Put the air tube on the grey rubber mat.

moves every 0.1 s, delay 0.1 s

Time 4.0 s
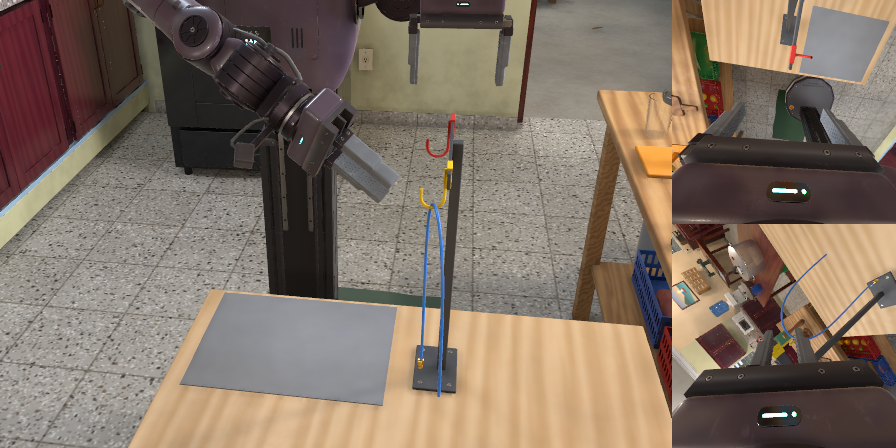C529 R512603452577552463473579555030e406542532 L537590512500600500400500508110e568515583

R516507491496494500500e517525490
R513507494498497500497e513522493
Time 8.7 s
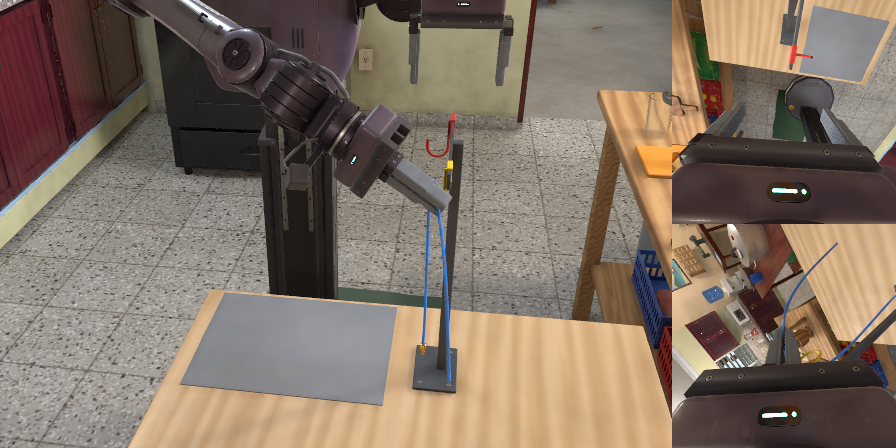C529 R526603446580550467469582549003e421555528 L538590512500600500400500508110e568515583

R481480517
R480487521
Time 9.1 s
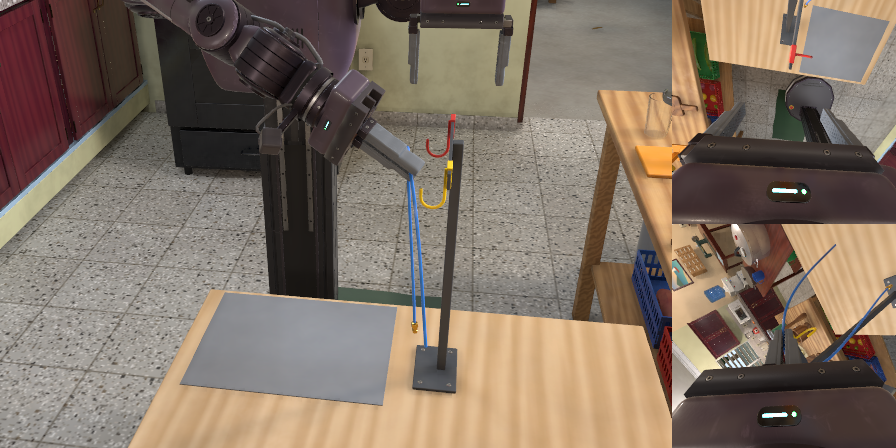C529 R518595453580550467469582548003e410546530 L537590512500600500400500508110e568515583

R489503533
R494504535
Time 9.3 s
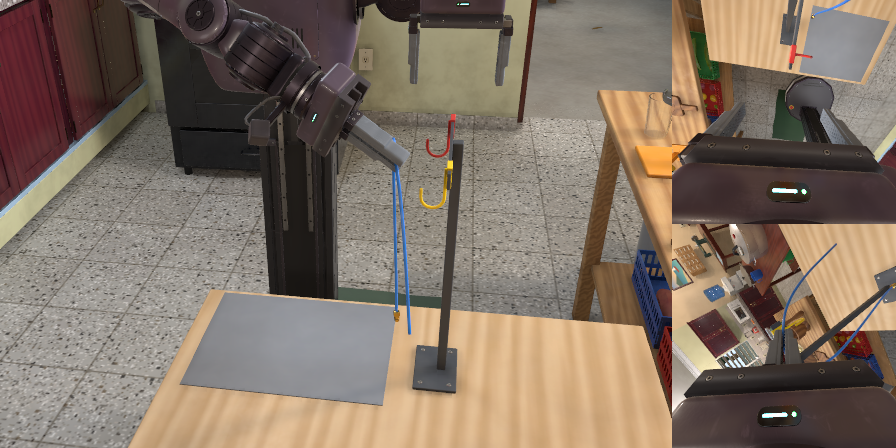C529 R515596460580550467469582549003e404542532 L537590512500600500400500508110e568515583

R497506536
R498508536
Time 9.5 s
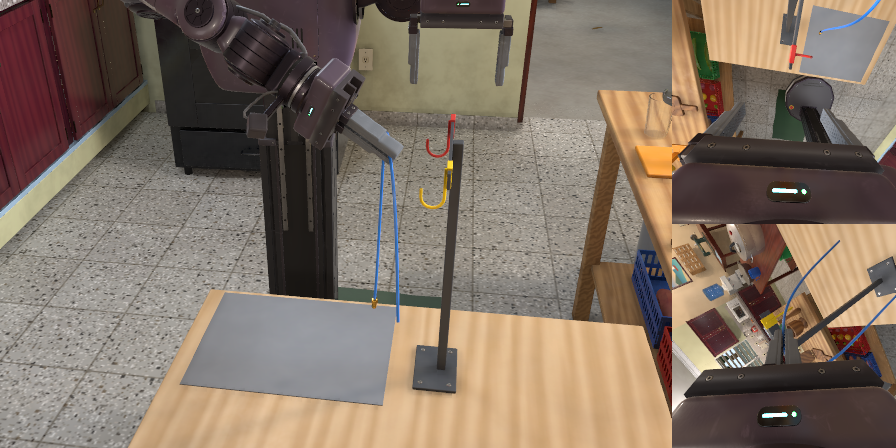C529 R514597467580550467469582548003e399541533 L538590512500600500400500508110e568515583

R499511533
R499515530e495500501
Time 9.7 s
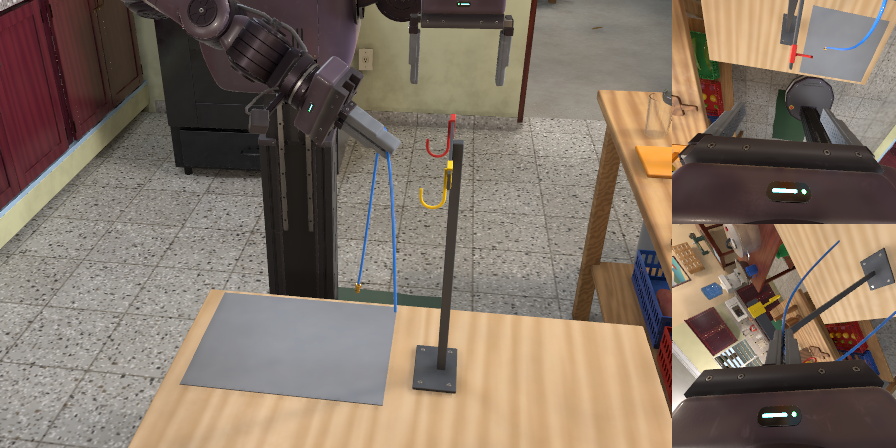C529 R513599475580550467469582548003e396539535 L538590512500600500400500508110e568515583

R500520527e498502499
R500522523e499506497
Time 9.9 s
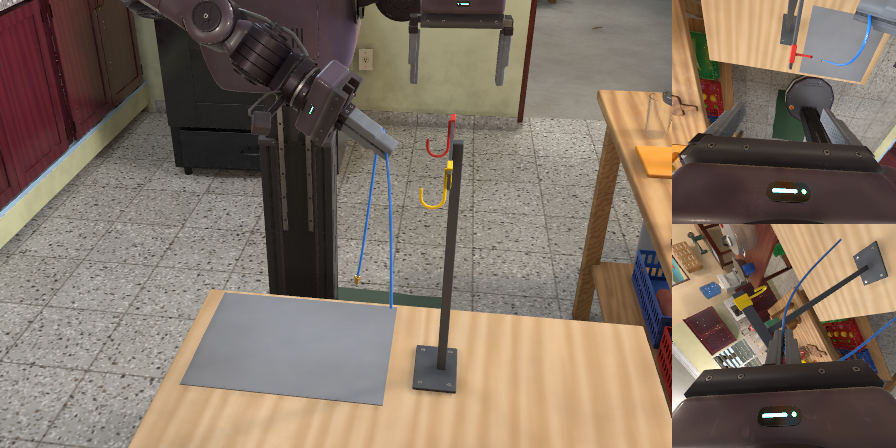C529 R513603481580550467469582548003e394539535 L538590512500600500400500508110e568515583

R499523517e500509496
R499521513e501510495
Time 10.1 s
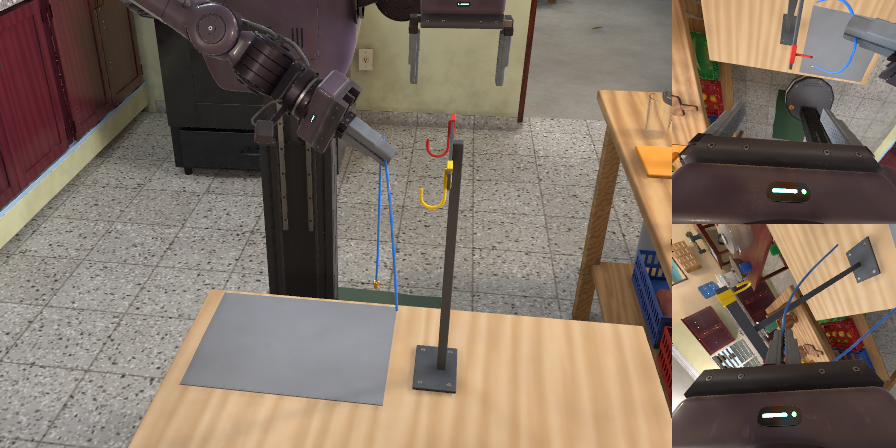C529 R513608485580550467469582549003e394540535 L538590512500600500400500508110e568514583

R499517510e502509495
R499513507e502507496
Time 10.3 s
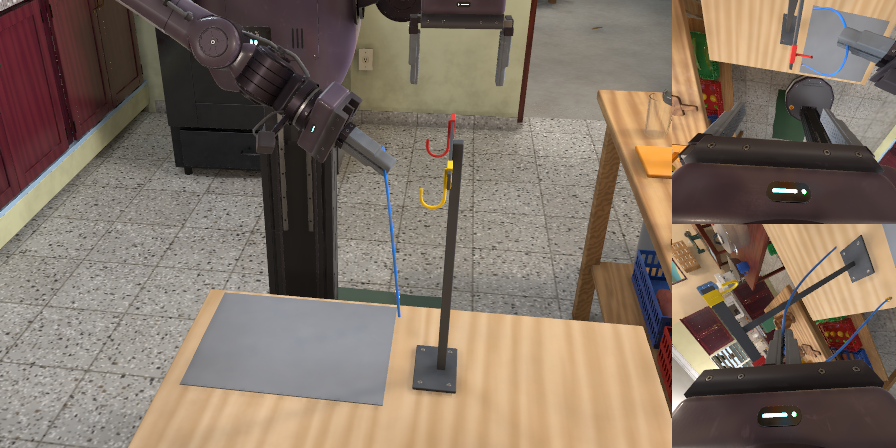C529 R513613488580550467469582549003e394542534 L538590512500600500400500508110e568515583

R499506504
hold
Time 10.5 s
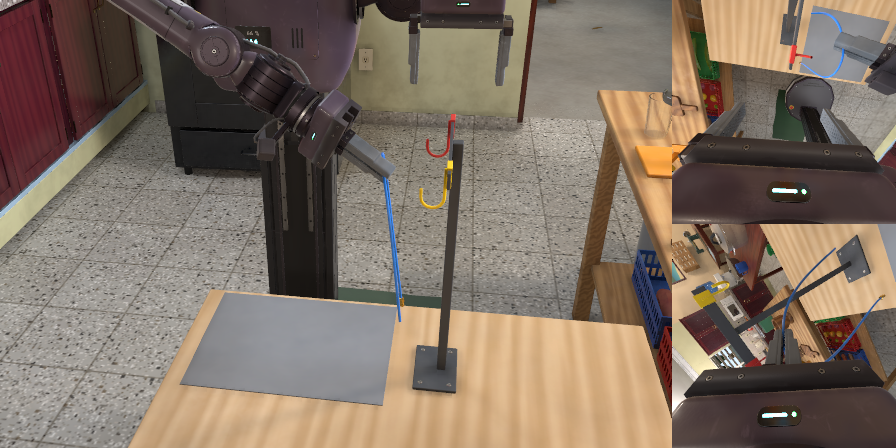C529 R513616489580550467469582549003e394543533 L538590512500600500400500508110e568515583

hold
hold
